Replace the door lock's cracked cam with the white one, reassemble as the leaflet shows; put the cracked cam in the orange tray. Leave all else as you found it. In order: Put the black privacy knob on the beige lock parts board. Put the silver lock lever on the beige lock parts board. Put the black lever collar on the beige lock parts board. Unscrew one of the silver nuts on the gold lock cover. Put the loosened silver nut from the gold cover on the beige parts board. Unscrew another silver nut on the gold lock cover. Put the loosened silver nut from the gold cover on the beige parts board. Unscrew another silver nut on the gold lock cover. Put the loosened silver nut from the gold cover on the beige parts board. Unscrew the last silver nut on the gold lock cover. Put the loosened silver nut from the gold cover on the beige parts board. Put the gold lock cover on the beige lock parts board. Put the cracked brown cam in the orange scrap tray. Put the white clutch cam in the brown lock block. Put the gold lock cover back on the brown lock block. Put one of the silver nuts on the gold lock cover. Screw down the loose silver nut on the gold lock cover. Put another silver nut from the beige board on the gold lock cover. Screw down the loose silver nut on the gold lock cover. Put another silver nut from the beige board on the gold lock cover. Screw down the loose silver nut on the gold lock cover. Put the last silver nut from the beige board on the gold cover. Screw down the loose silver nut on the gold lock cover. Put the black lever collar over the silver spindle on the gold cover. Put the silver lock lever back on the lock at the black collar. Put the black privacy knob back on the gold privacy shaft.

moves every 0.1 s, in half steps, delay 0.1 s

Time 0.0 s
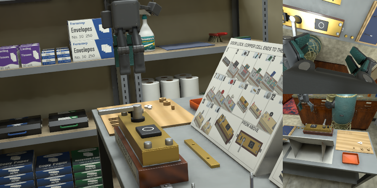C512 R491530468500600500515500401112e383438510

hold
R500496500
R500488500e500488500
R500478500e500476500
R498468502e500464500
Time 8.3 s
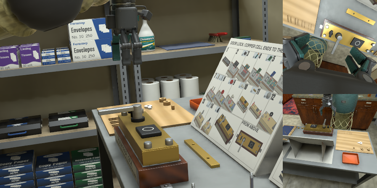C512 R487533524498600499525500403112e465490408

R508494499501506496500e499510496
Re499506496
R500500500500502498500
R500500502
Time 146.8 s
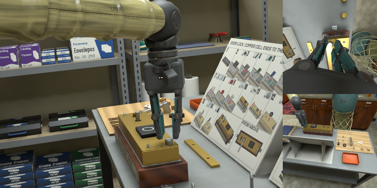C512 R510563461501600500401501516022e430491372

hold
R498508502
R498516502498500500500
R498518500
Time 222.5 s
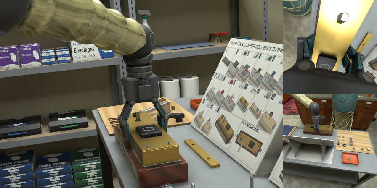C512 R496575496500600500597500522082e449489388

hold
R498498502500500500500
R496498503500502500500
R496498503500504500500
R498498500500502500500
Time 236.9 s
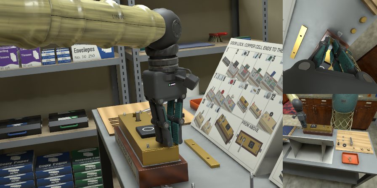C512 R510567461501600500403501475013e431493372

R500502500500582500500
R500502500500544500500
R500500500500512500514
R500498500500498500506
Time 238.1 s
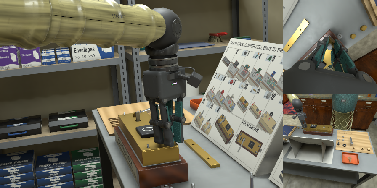C512 R510567461501600500441500419019e431493372

R498498500500400500500e500504500
R500498502500398500500
R500500502500398500500e502504502
R500500502500398500500
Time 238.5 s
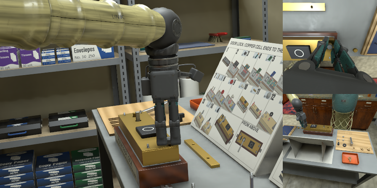C512 R510567461501600500513500401019e431493372

R498500500500398500500e502506502
R498498500500398500500
R500500500500400500500
R500500502500398500500e502504502
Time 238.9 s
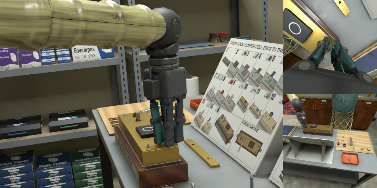C512 R510567461500600500578500437019e431493372

R498498502500398500500
R498500500500400500500
R500498500500400498500e500504500
R500498502500398500500
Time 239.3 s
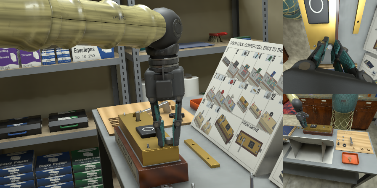C512 R510567461500600500600500508019e431494372

R498500502500398500500
R500500502500398500500e497504496
R500498500500398500500
R500498500500400500500
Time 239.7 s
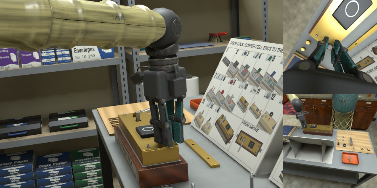C512 R510567461501600499566500575019e431495372

R498500502500400500500e500502500
R498500502500398500500
R498500500500398500500e500504500
R500498500500402500500
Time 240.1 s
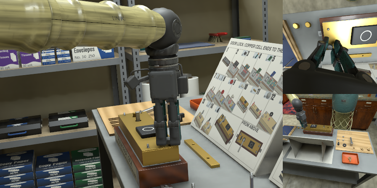C512 R510567461501600499487501599019e431495371

R500498502500432500500
R500500502500472500481
hold
hold
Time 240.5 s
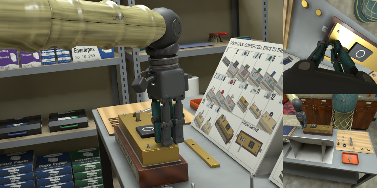C512 R510567461501600500457501590015e431495372

R500498500
R500498500500504500500
R500498500500536500500e500504500
R500498500500576500500
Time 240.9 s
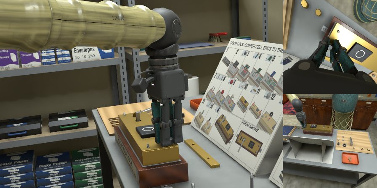C512 R510567461501600500461500592014e431495371

R500498500500596500500e500502500
R500498500498602500500
R500498500498602500500e502500502
R500498500500602498500
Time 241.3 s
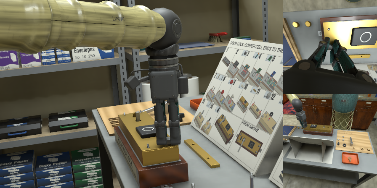C512 R510567461500600500531500595014e431495372

R500498500500602498500
R500498500500602500500e500500500
R500498500498602500500
R500498500498602500500
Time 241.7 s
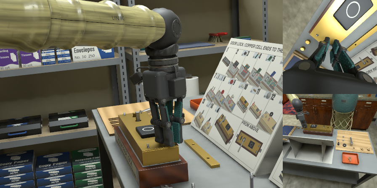C512 R510567461501600500588500547013e431494371

R500498500500602500500e500500500
R500498500500602500500
R500498500500602500500
R500498500500602500500e500502500
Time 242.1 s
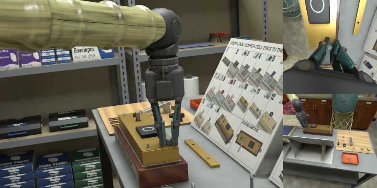C512 R510567461501600500596499473013e431494372

R500498500498602500500
R500498500498602500500
R500498500500602500500e498498498
R500498500500602500500
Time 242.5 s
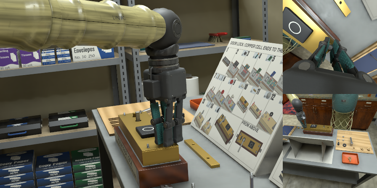C512 R510567461500600500542500409013e431494372

R500498500500602500500e500500500
R500498500498602500500
R500498500498602500500
R500498500500602498500e498500498
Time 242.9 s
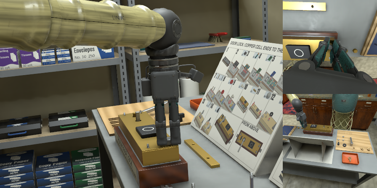C512 R510567461500600500477500403013e431493372

R500498500500602498500
R500498500500602500500
R500498500500602500500e500498500
R500498500500602500500
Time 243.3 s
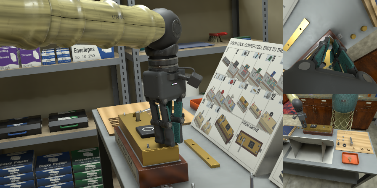C512 R510567461501600500416500446013e431493372

R500498500500602500500e500500500
R500496500498590500500
R500496500498550500500
R500496500500516500500
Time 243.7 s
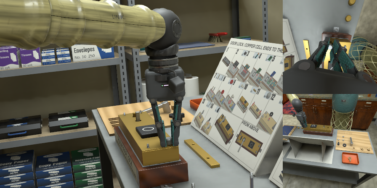C512 R510567461500600499401500511013e431492372

hold
hold
R500498500500500500500
hold
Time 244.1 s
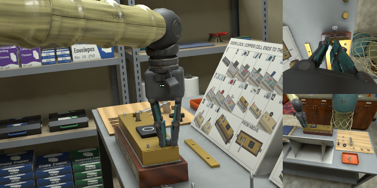C512 R510567461500600500401500514013e431492372

hold
hold
R500498500500496500514
R500498500500486498506
R500496500500452498500
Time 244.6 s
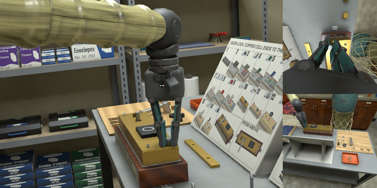C512 R510567461501600500400501506013e431492372

R500496500500416500500e500502500
R500496500498400500500
R500498500498398500500
R498500502500398500500e502504502
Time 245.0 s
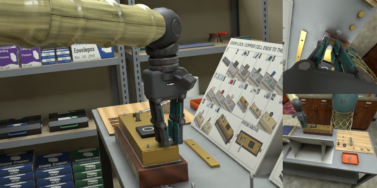C512 R510567461501600499416500446020e431492372

R498500502500398500500
R500500500500398500500
R500498502500398500500e500502500
R498498502500398500500
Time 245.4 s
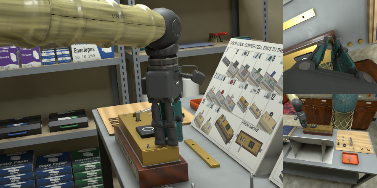C512 R510567461501600500477500403020e431493372

R498500502500398500500e502506502
R500498500500398500500
R500500500500400500500e500502500
R498500502500400500500
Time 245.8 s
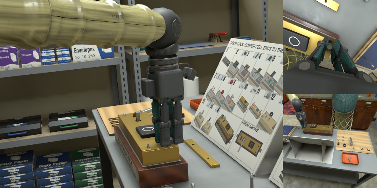C512 R510567461501600500550499414020e431493372

R498500502500398500500e502506502
R500498502500398500500
R500500500500398500500
R500498500500400500500e502504502
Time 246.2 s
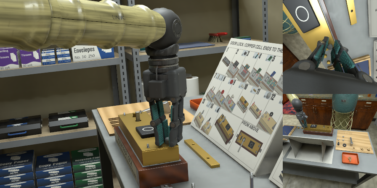C512 R510567461500600500598500482020e431493372

R498498502500400500500
R498500500500398500500
R500498500500398498500e498504498
R500498502500398500500
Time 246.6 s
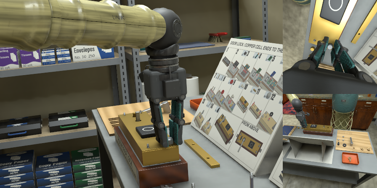C512 R510567461501600500588499547020e431494371

R498500502500398500500
R500498502500398500500e502504502
R498498500500400500500
R498500500500400500500
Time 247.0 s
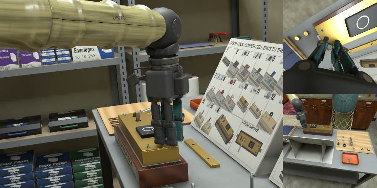C512 R510567461500600500523500597020e431495371

R500500500500398500500e502504502
R500498502500398500500
R500500502500418500500
R498500502500458500500
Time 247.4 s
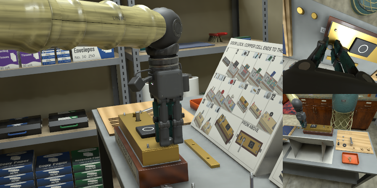C512 R510567461501600499459501591020e431495372

R498498500500488500481
hold
hold
hold
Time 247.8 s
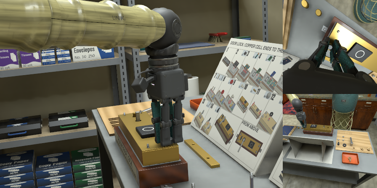C512 R510567461501600500457501590013e431494371

R500500500500520500500
R500500500500560500500e500504500
R500498500500592500500
R500498500500602500500e500502500
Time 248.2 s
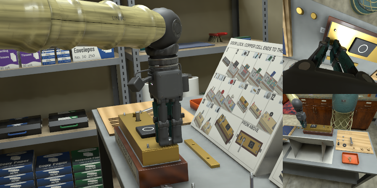C512 R510567461501600500495500600013e431495371

R500498500498602500500
R500498500498602500500
R500498500500602500500e500502500
R500498500500602498500
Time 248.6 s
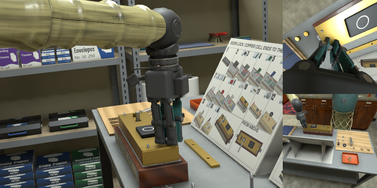C512 R510567461500600500566500575013e431494371

R500498500498602498500
R500498500498602500500e500496500
R500498500500602500500
R500498500500600500500e500500500
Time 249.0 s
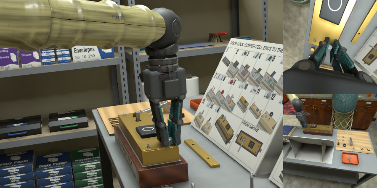C512 R510567461501600500600499508013e431494372

R500498500500600500500
R500498500500602500500e500500500
R500498500500602500500
R500498500500602500500
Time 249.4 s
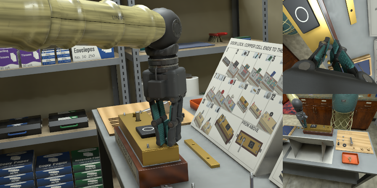C512 R510567461501600500578499438013e431494372

R500498500500602500500e500502500
R500498500498602500500
R500498500500602500500
R500498500500602500500e498498498
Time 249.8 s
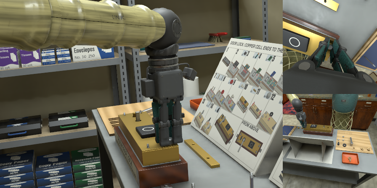C512 R510567461501600500513500401013e431493372

R500498500500602500500
R500498500500602500500
R500498500500602500500e500498500
R500498500498602500500
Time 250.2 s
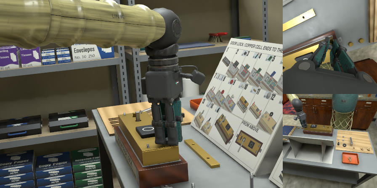C512 R510567461501600500441500419013e431493372

R500498500500602500500e500500500
R500498500500602500500
R500498500500602500500e498498498
R500498500498600500500
